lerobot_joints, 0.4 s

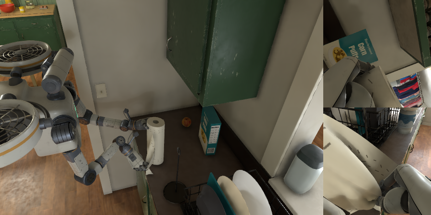R joints 6 9 -42 98 -38 -91 133, 436 -120 996, 56 11 -82, 16 -99 -2, 0, tips 5 47 122, 21 43 123, -1 59 131, -13 47 122, -27 49 109. L joints 10 15 -28 82 6 20 117, 525 14 1178, 36 -87 33, -93 -37 5, 90, tips 16 8 123, 20 -101 126, 4 -94 127, -13 -94 123, -29 -106 101. Torso joints 808. Camera 249 -1013 2107, 23 76 -60, 96 -29 1
{"right_j1.pos": 5.8, "right_j2.pos": 9.2, "right_j3.pos": -42.5, "right_j4.pos": 97.9, "right_j5.pos": -37.7, "right_j6.pos": -91.0, "right_j7.pos": 133.3, "right_grip.pos": 0, "right_thumb_x.pos": 5.2, "right_thumb_y.pos": 47.3, "right_thumb_z.pos": 122.4, "right_index_x.pos": 20.8, "right_index_y.pos": 43.4, "right_index_z.pos": 123.0, "right_middle_x.pos": -0.5, "right_middle_y.pos": 59.3, "right_middle_z.pos": 130.7, "right_ring_x.pos": -12.7, "right_ring_y.pos": 46.9, "right_ring_z.pos": 121.6, "right_little_x.pos": -27.3, "right_little_y.pos": 49.1, "right_little_z.pos": 109.3, "left_j1.pos": 9.5, "left_j2.pos": 14.5, "left_j3.pos": -28.3, "left_j4.pos": 82.2, "left_j5.pos": 5.5, "left_j6.pos": 19.9, "left_j7.pos": 116.6, "left_grip.pos": 94, "left_thumb_x.pos": 15.8, "left_thumb_y.pos": 8.2, "left_thumb_z.pos": 123.3, "left_index_x.pos": 20.1, "left_index_y.pos": -100.6, "left_index_z.pos": 125.8, "left_middle_x.pos": 3.5, "left_middle_y.pos": -93.8, "left_middle_z.pos": 127.1, "left_ring_x.pos": -12.7, "left_ring_y.pos": -93.8, "left_ring_z.pos": 122.8, "left_little_x.pos": -28.6, "left_little_y.pos": -105.6, "left_little_z.pos": 101.0, "t1.pos": 807.9}

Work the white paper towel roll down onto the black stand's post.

{"right_j1.pos": 5.4, "right_j2.pos": 9.4, "right_j3.pos": -42.7, "right_j4.pos": 102.3, "right_j5.pos": -38.7, "right_j6.pos": -94.2, "right_j7.pos": 131.4, "right_grip.pos": 0, "right_thumb_x.pos": 18.5, "right_thumb_y.pos": 76.2, "right_thumb_z.pos": 108.0, "right_index_x.pos": 18.2, "right_index_y.pos": 29.7, "right_index_z.pos": 116.1, "right_middle_x.pos": 5.3, "right_middle_y.pos": 38.1, "right_middle_z.pos": 119.3, "right_ring_x.pos": -12.4, "right_ring_y.pos": 47.3, "right_ring_z.pos": 121.9, "right_little_x.pos": -27.2, "right_little_y.pos": 49.1, "right_little_z.pos": 109.3, "left_j1.pos": 9.0, "left_j2.pos": 14.5, "left_j3.pos": -27.9, "left_j4.pos": 82.5, "left_j5.pos": 5.2, "left_j6.pos": 20.6, "left_j7.pos": 115.9, "left_grip.pos": 79, "left_thumb_x.pos": 11.0, "left_thumb_y.pos": -13.2, "left_thumb_z.pos": 125.4, "left_index_x.pos": 21.3, "left_index_y.pos": -92.5, "left_index_z.pos": 127.8, "left_middle_x.pos": 4.5, "left_middle_y.pos": -82.9, "left_middle_z.pos": 126.6, "left_ring_x.pos": -12.4, "left_ring_y.pos": -91.5, "left_ring_z.pos": 122.1, "left_little_x.pos": -28.7, "left_little_y.pos": -105.6, "left_little_z.pos": 101.0, "t1.pos": 809.0}
